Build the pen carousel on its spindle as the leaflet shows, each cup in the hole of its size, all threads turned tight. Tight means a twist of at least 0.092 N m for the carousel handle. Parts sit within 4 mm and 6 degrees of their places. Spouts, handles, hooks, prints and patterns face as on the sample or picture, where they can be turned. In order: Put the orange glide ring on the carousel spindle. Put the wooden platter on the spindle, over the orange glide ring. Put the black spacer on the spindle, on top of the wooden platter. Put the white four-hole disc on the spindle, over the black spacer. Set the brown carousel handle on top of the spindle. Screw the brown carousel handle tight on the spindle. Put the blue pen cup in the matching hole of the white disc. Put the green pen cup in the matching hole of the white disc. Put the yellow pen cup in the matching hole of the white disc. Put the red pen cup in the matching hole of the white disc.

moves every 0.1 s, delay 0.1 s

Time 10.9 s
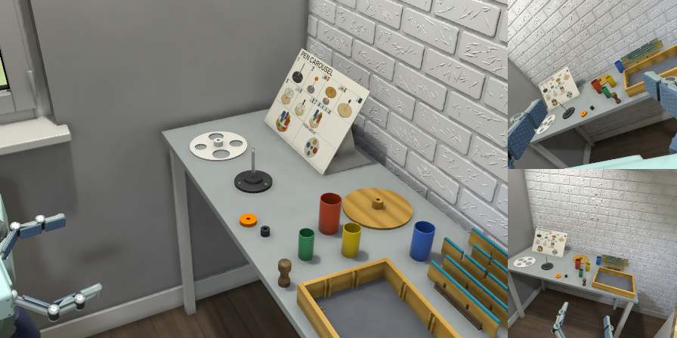C532 R426652426580507559554532422138e342586443

hold
B503498500
B512494500
B523487500
B534481500
B543476500
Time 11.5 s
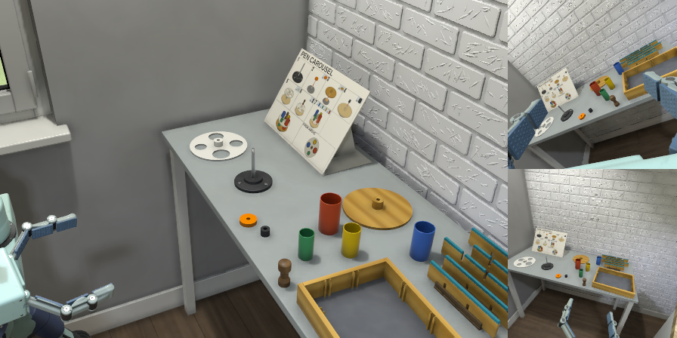C532 R435652426581507559554532422138e352586442

B550473500
B554470500
B556469500
B554470500
B550473500
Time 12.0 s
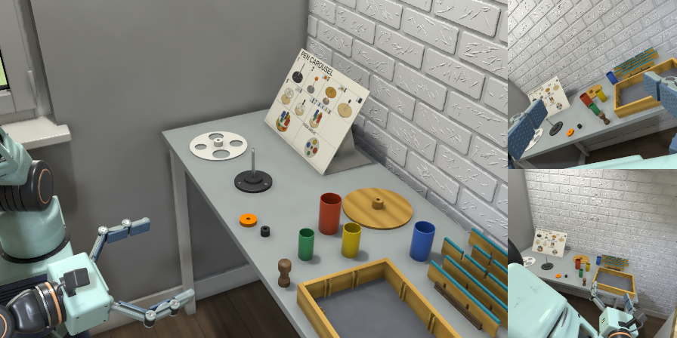C532 R469652423580507559554533422138e385586439

B543476500
B534481500
B525487500
B514493500
hold
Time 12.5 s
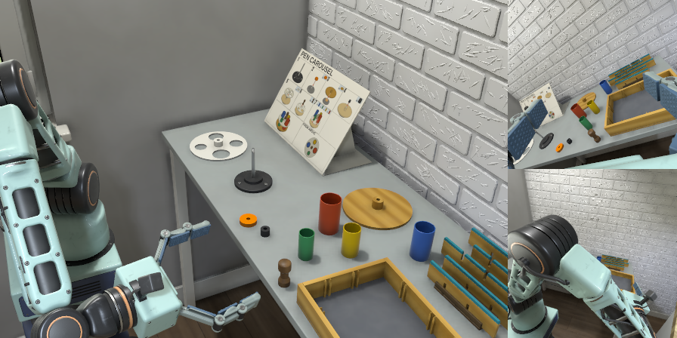C532 R489652422580507559554533422138e405586438

hold
B500500500
R502501501
R504502501501500501500
R505503502503500501500
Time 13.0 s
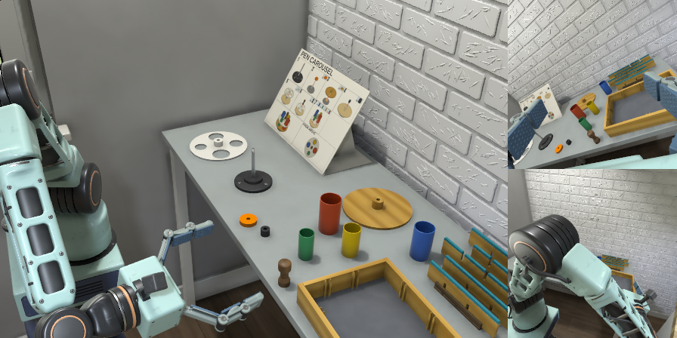C532 R489652422580507559554533423138e405587438

R509505503504501502500
R513508505505502503500e509501499
R515510508506502504500e512501499
R518512509507502505500e513502498
R520514510509502506500e515504498
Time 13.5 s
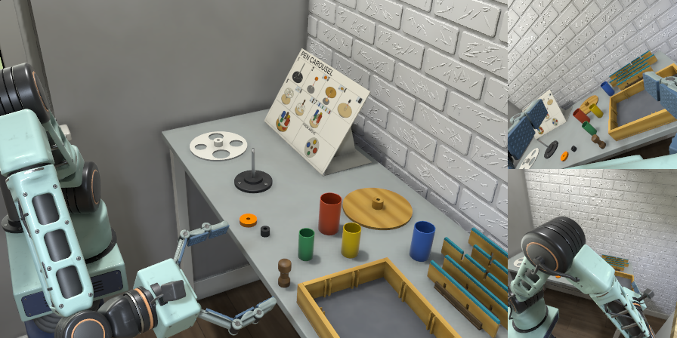C532 R496657425582506558549544425138e410588436

R522517512510503508500e517504498
R524520514511503509500e519504499
R525524517512504510500e522505499
R525527519512504512500e523505501
R525531522513504514500e526505502
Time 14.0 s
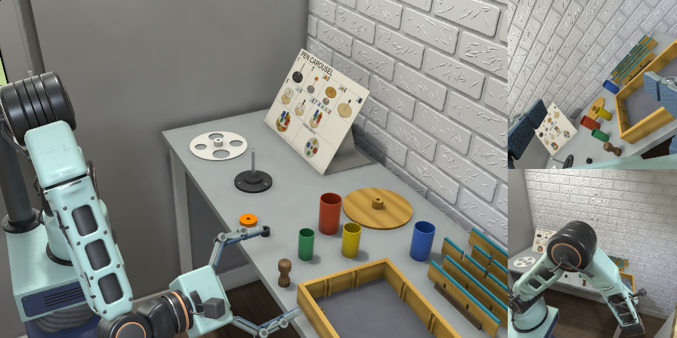C532 R509669433584508554536567435138e421591435

R524534525514505515500e528506504
R523538528514505516500e530506507
R520541530512505517500e531506510
R517542534510505519500e531505513
R514541538508503518500e531502518
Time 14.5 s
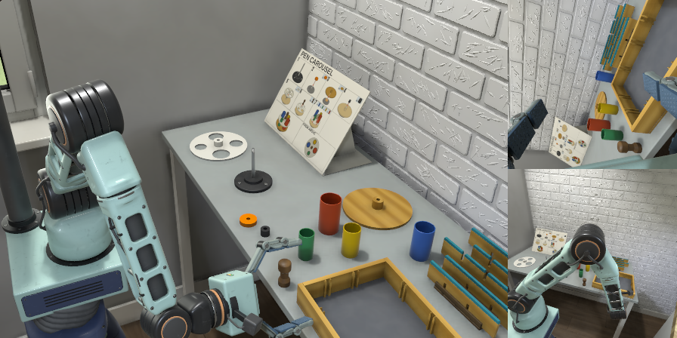C532 R521689449584521550507588453138e437594439

R511540543505501518500e531502523
R510536547500499516500e528500528
R507529552495495512500e524496533
R505522556490491508500e520493537
R504517560487487505500e516491541
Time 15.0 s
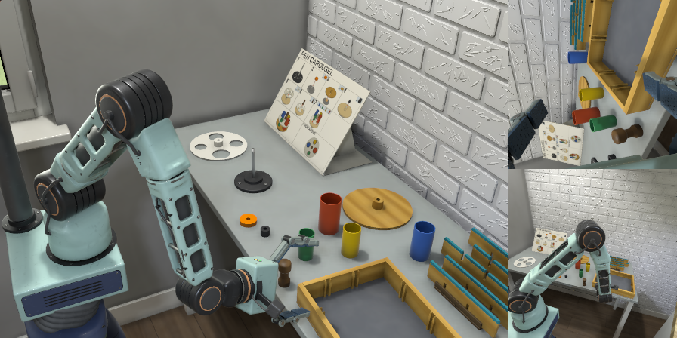C532 R526707475573542554487586450138e452594454

R502512563485485503500e510489542
R499508564484483501500e505488543
R495506564484482499500e502489543
R491505563484482497500e499490542
R486505561485482497500e495490540
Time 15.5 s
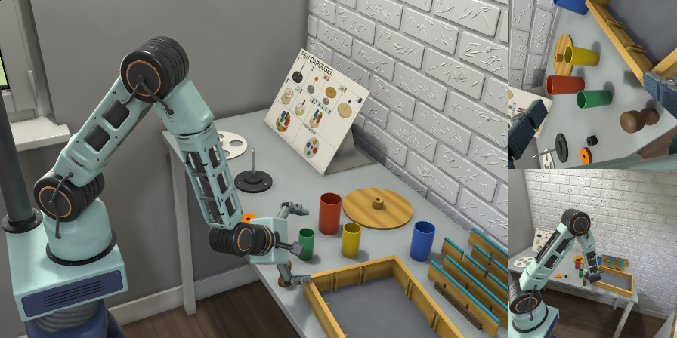C532 R524712509555560559507567426138e455589477

R483503558486482496500e492491537
R481502557486481496500e488491535
R478502553486482496500e486491533
R476501548487483495500e485492530
R476501543488485494500e484493527
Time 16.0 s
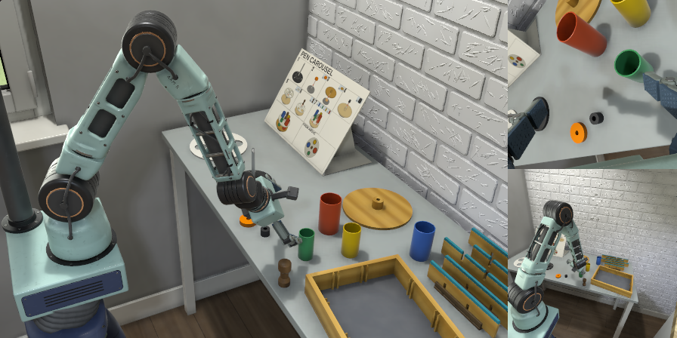C532 R514713539540572557538544418138e448584496

R478501537489487494500e484494524
R480502531489489495500e484495521
R482503525490491495500e484496519
R483503520490493495500e484496517
R484503515491495496500e485496515
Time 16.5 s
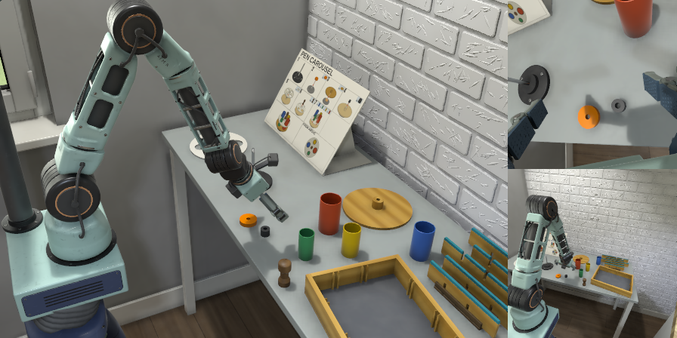C532 R503715555537579549557522421138e439581507

R485503511491497497500e487497514
R486504508492498498500e487498512
R486504505493498498500e488498510
R485505504493498499500e489499508
R486504503493498500500e490499508
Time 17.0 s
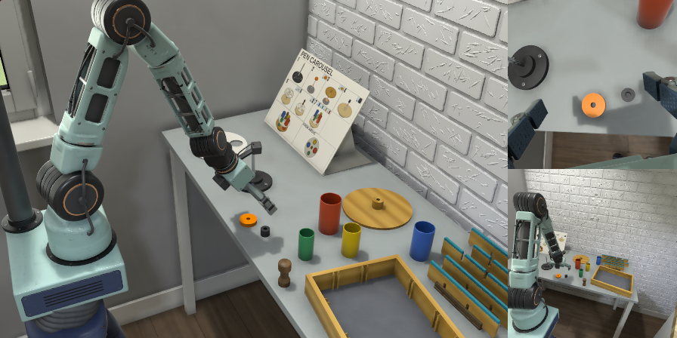C532 R495717559539584538562507422138e432580514

R487504503494499500500e491499507
R488503502495499500500
R489503501496499501500
R491502501497499501500
R493502500498499500500
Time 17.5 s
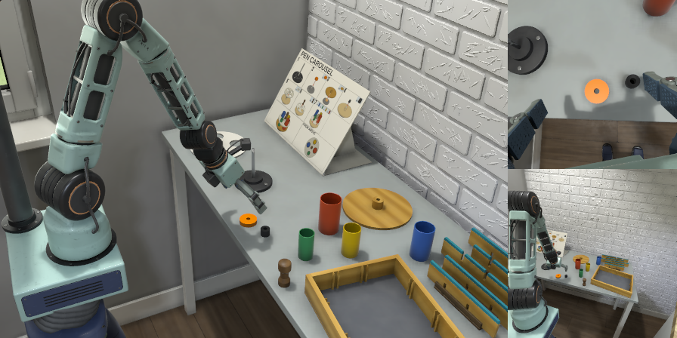C532 R489718560537587531563501423138e428579517

R495501500499499500500
R497501500
hold
hold
hold
R502508500499500500500
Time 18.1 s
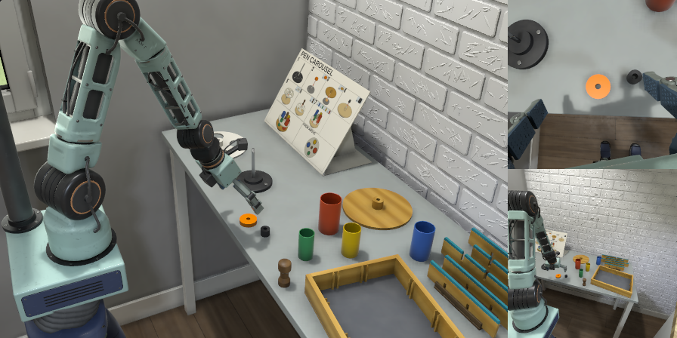C532 R488719560537588531564500423138e427579517

R504517501
R506525502e512516529
R506528501499501501500e511520534
R505524501e506519531
R503517502500500500460e502515524
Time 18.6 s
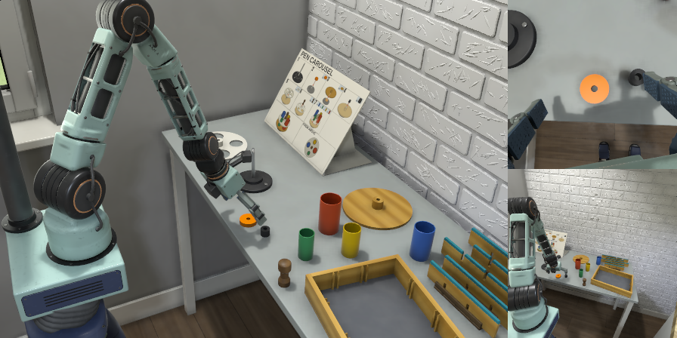C532 R490731560536589529564499423138e432587532

R502509502500500499460
R501503501500500500460
R500500500500500500460
R499503500500500501460
R498505501501500501460
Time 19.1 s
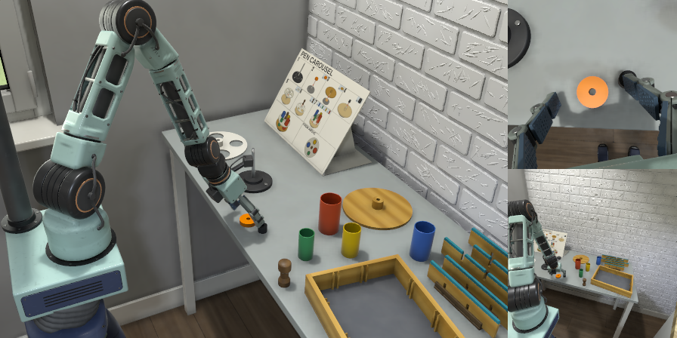C532 R491732560537588528563498423089e432589535

R499504500501500501460
R499503500501500501464
R500501500
hold
hold
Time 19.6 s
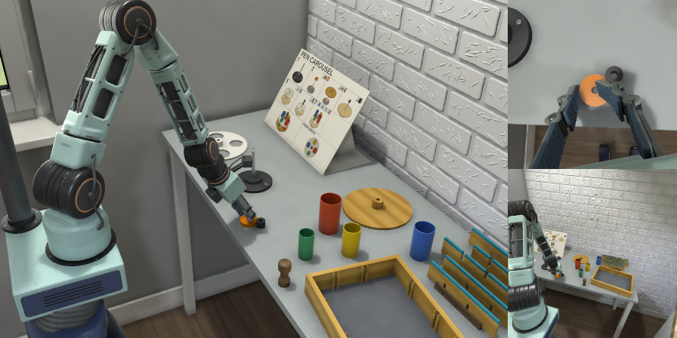C532 R491732561537588530563499423041e432589535

hold
hold
hold
hold
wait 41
R501498500499500500507
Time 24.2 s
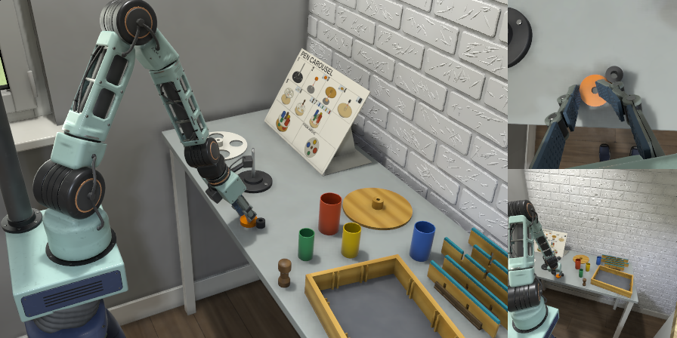C532 R491732561537588530564499423040e432589535

R500492499499500500516
R498484498
R496479496500500500514
R496480496
R496485497
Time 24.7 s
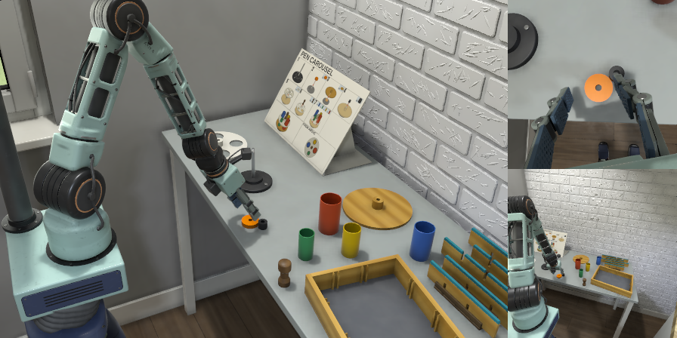C532 R490724559537588529564499423071e428583526

R497492498
R499498499
hold
hold
R500500500500503500500
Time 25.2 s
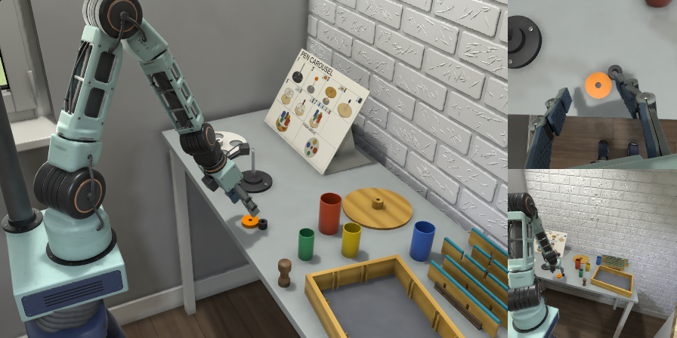C532 R489722559537588529564499423071e427581523

R500500501500506500500
R500500502500510500500
R501500501500514500500e482504519
R501500501500516500500
R500500501500517500500
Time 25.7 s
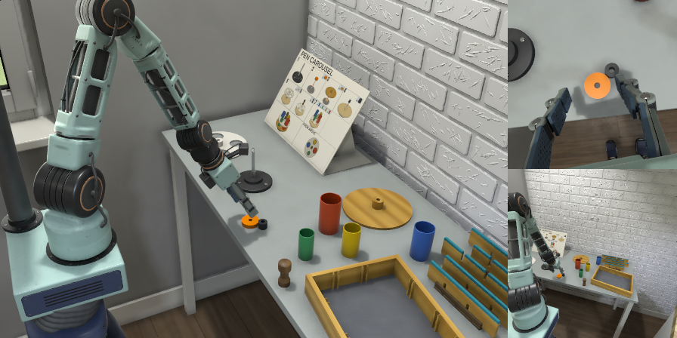C532 R489722559542588521546499411071e420583531

R500501500500518500500
R501501501500518500500
R501500502500517499500
R500501501500516499500
R501504501500514500500
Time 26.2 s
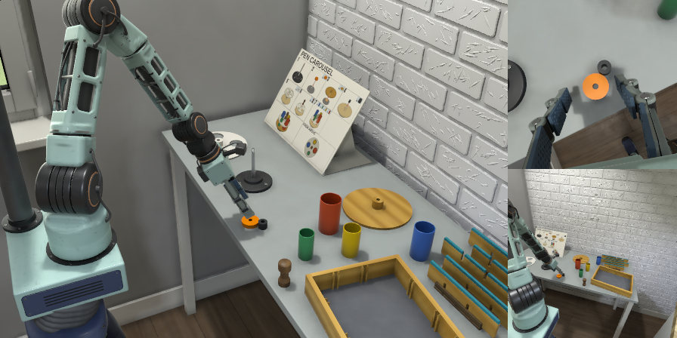C532 R489722560547588507515500401071e410587540

R503509500499510500500e501509512
R505517500500505500500
R506522500500502500500
R505521500
R503515501500500500486
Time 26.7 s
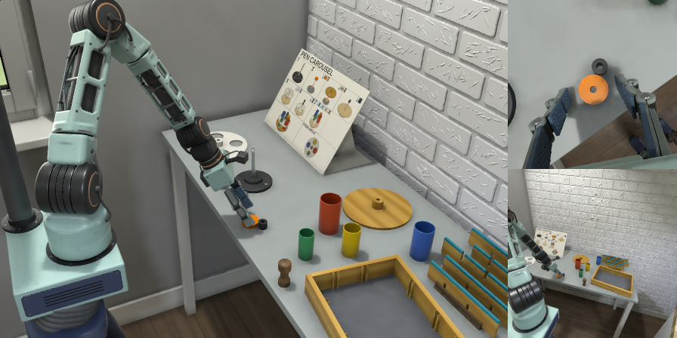C532 R492730560547588501505499400071e413594549

R502508500
R501503500
hold
hold
R500500500500500500486
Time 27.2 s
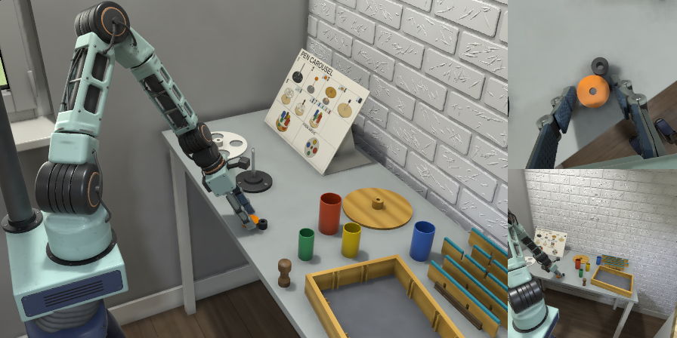C532 R492733560547588502505499400057e414596551

hold
hold
hold
hold
R500500500500500500492
hold
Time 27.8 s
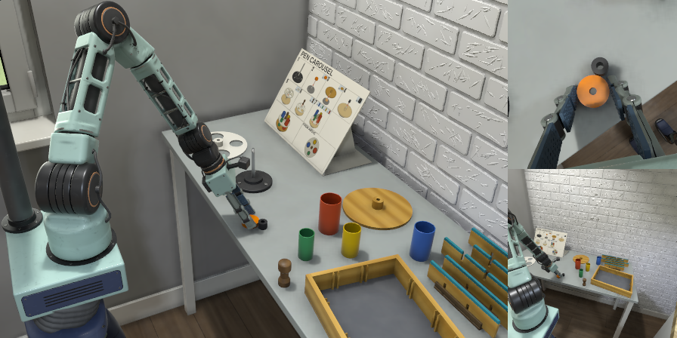C532 R493733560547588502505499400048e414596551

hold
R500493500
R500484502
R500477508500497500500e506480475
R501474515500493500500e510478470
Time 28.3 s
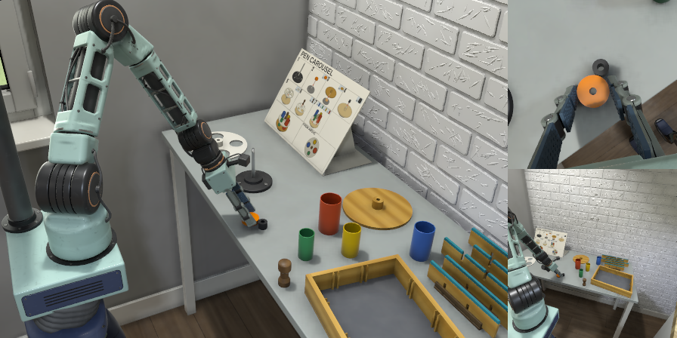C532 R492728561547588502506499400048e414591545

R503474526500489500500e513481471
R502477535500485500500
R502477540500483500500
R502476541501483500500
R502476541501483501500
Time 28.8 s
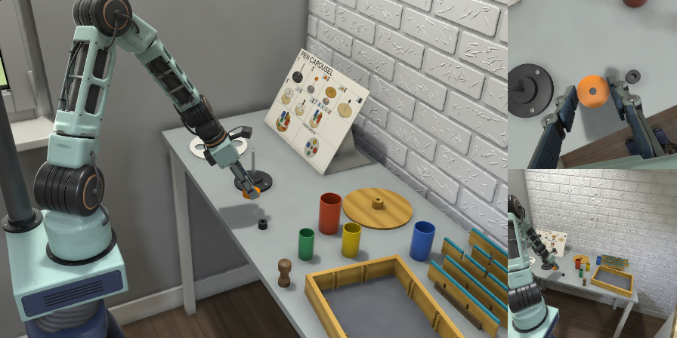C532 R493715577546588513530498405048e422584532

R502476542501482501500
R502476542501482500500
R501476542501482500500
R501478539501483500500
R501480536501484500500
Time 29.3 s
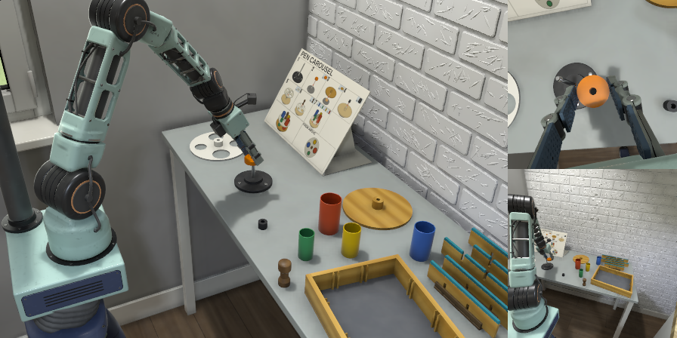C532 R494702600538588527559499420048e433584524

R501488526501488500500e520506494
R501496517501492500500e518507496
R501506509e512506500
R500512503
R499509501
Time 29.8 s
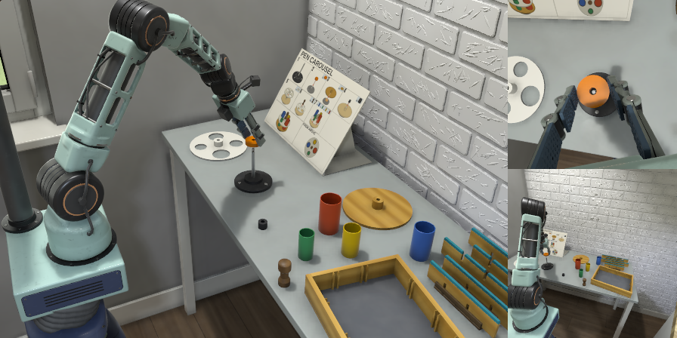C532 R495700611533588533571500430048e441587524

hold
hold
hold
R500502500
R500504500
